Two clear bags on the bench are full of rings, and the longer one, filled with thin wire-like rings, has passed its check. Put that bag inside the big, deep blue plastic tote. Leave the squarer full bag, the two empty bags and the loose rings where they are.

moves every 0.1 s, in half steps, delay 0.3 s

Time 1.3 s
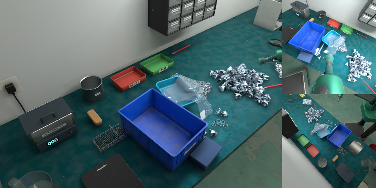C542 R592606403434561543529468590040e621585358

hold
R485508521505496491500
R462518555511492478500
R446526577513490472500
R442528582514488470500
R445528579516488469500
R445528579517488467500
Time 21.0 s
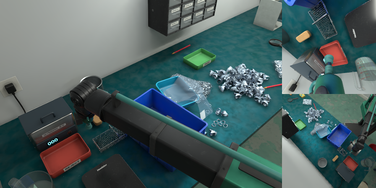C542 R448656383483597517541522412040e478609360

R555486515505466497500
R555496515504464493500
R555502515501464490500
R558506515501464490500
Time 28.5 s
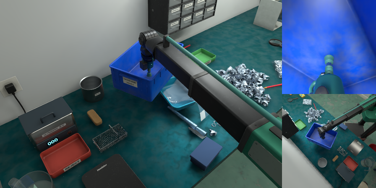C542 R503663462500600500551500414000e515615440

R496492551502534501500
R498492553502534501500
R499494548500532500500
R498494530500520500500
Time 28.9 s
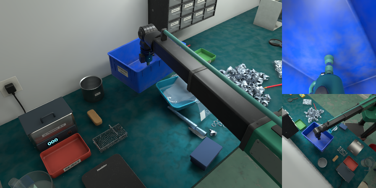C542 R503662474500600500526500403000e514614452

hold
hold
R501496498500500500500
R500498500502500501500
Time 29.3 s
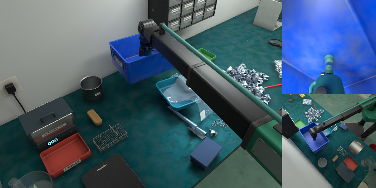C542 R502661484500600500504500400000e513613461

R499492502515500507500
R497486503527500515500
R499484504531500516500
R498486506531500516500
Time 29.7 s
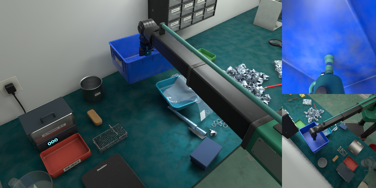C542 R502661484500600501503501400000e513613461

R498486506533500517500
R497484503534500515500
R499484504534500515500
R499486504533500517500
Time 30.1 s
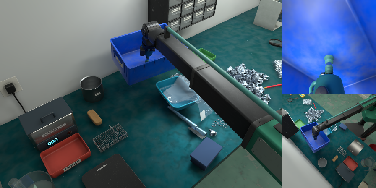C542 R501659485489597522502523403000e518613452

R499486504531500516500
R497484503531500516500
R496486505533500517500
R496488507531500516500
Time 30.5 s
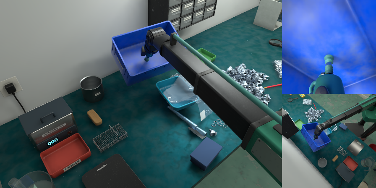C542 R501656486478586546498547412000e523615441

R495488509531500516500
R495488509533500517500
R495490509531500516500
R497490510533500514500
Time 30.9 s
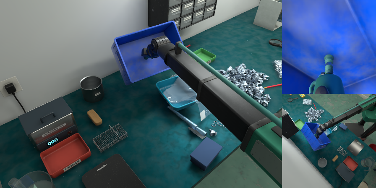C542 R500653488467566567490568428000e527622432

R495488512534500515500
R494490511531500516500
R494490511531500516500
R495490512531500516500
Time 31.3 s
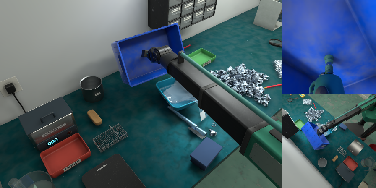C542 R499651490460543581481583447000e529630428

R495494512525500513500
R494498511519500511500
R491502511515496507500
R486510520512492505500
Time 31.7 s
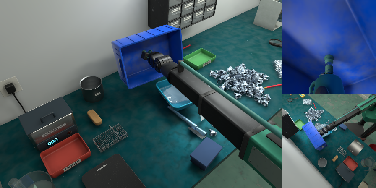C542 R498650493457517589470590468000e529639428

R478520529507490504500
R470532533503488503500
R466540537499486502500
R467542540499486502500
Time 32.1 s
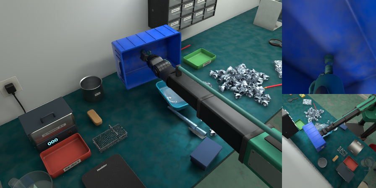C542 R496651496454506589467591477000e529644431

R467540540500486500500
R465536541498488499500
R464532543498490499500
R463524545
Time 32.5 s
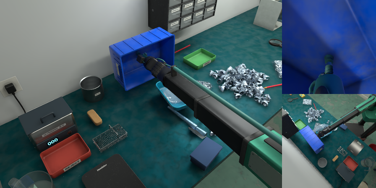C542 R488660505444503583467591475000e525655444

R464518546
R466516544
R466516544
R468514541
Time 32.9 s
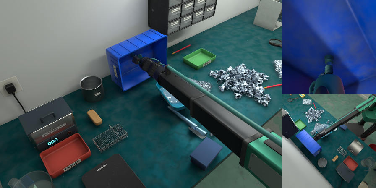C542 R480667515440503580469591473000e518661456

R473512535
R481508523
R486506517
R490506512
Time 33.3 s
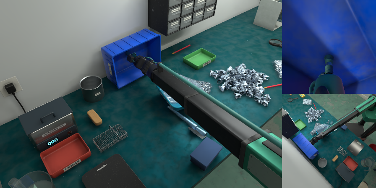C542 R473671524440503580469591473000e513664463

R491504511
R494502508
hold
hold
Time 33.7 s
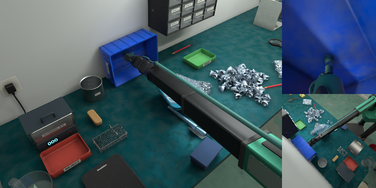C542 R470673528440503580469591473000e510666468

R501498498500500500530
hold
hold
hold
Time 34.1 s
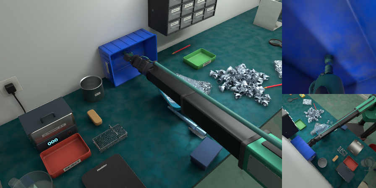C542 R469673529439504580469591473000e509666469

hold
R500502500
hold
hold
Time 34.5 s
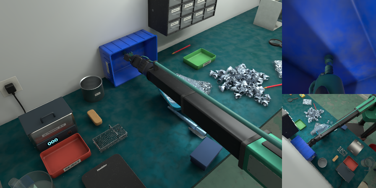C542 R469673529439504579469591473040e509666469

hold
R503500497
R505498494
R509496489
R515494482
R525488466
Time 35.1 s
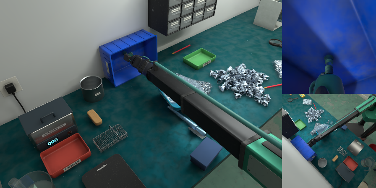C542 R469673529439504579469591472040e510666468

R536480454
R545474443
R548470439
R551468436500506500500
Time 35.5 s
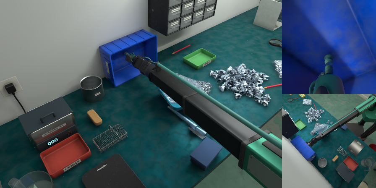C542 R473672524439504580469591472040e512665464

R554468435500512500500
R549472442500514500500
R538476454500514500500
R535478461500516500500
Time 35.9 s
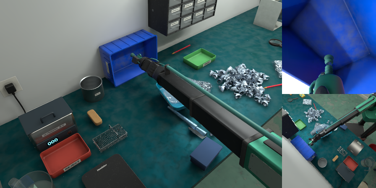C542 R483666511441504581469591473040e522659450

R533482460495514496500
R532484459489512494500
R530486460485510493500
R525490461478506489500
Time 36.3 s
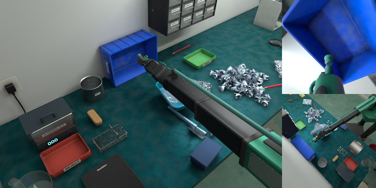C542 R493660499451504587466591477040e528652433

R521492463472502484500
R519496461467500483500
R524498462469498484500
R535500464476496482500
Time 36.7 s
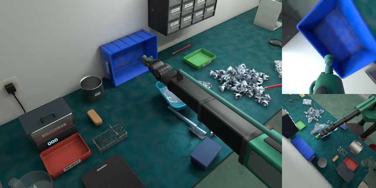C542 R499657490458520588471589466040e531642424

R551500467483494480500
R574504471489490478500
R590508473497486479500
R597510474501484477500
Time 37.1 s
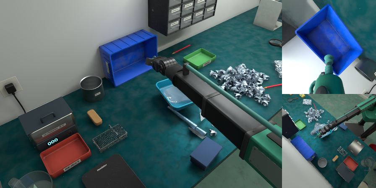C542 R506657482460543581484583447040e537633420

R600510474504484477500
R604510475504482477500
R603510476504482477500
R604510475505482475500
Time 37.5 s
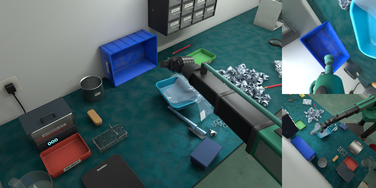C542 R525658476460552575504583445040e556631415

R604510475503484474500
R604510475502484476500
R600512477504482477500
R599514475504484477500
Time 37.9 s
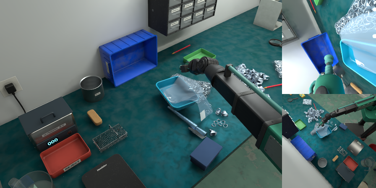C542 R545660471459556572523583449040e571631412

R593518476502486478500
R578528479503488484500
R564542480502492488500
R543554483
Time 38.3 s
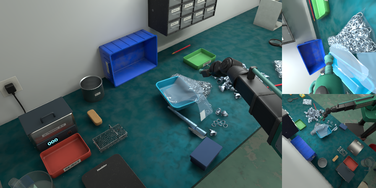C542 R568663465461562568544578455040e590631407

R528564485500502497500
R524570486
R522562487500502500500
R512536492
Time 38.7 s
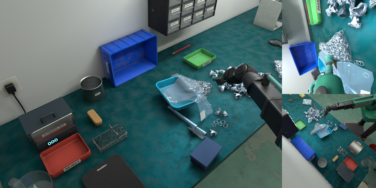C542 R582672460462564567553574459040e601637403

hold
hold
hold
R499518502
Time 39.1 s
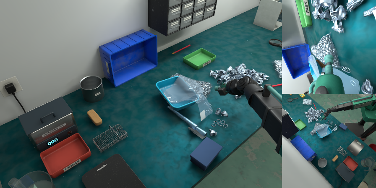C542 R586684458463564567552574458040e604647401

R499538504
R496544507
R495540509
R490532515499498502500
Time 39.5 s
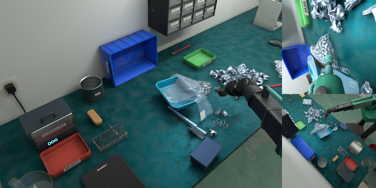C542 R586688458463564567552574458040e604651401

R485524524496496502500
R480512530496494502500
R476504538496492502500
R474500541495490503500
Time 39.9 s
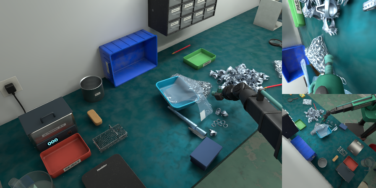C542 R584695461462564567552574458040e603656404

R471500544495490503500
R470500543495490503500
R469502544495492503500
R466502544493494502500
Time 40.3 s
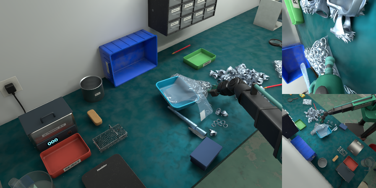C542 R579696470456566561554574459040e601657417

R464502543492494504500
R464502543492494504500
R466502544492496504500
R466502544492496504500
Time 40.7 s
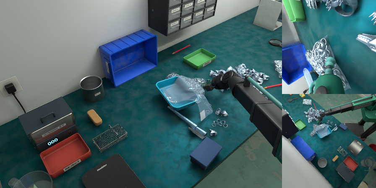C542 R573695478452568556554573459040e598657425

R467502540493496505500
R477500525
hold
hold
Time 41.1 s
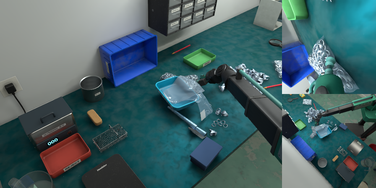C542 R566696487447569549554572456040e594657439

R494502501
hold
hold
hold
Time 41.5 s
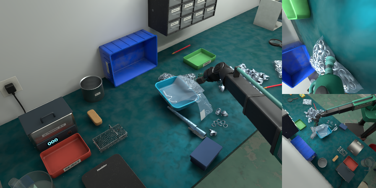C542 R565695489447569549553572456040e593657441

hold
hold
hold
hold
